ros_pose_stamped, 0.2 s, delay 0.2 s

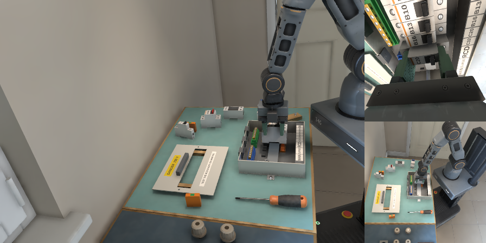R 324 -88 88, 0 0 -100, -87 50 1, 44. Base. Camera 739 797 703, -10 -87 -49, -97 20 -16
pose: {position: {x: 0.3245, y: -0.0880, z: 0.0884}, orientation: {x: 0.502, y: -0.865, z: -0.003, w: 0.001}}
gripper: {position: 0.0443}
base: {forward: 0.0000, left: 0.0000, turn_left: 0.000}

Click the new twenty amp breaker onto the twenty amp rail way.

pose: {position: {x: 0.3237, y: -0.0914, z: 0.0834}, orientation: {x: 0.506, y: -0.863, z: 0.004, w: 0.004}}
gripper: {position: 0.0343}
base: {forward: 0.0001, left: 0.0000, turn_left: 0.000}
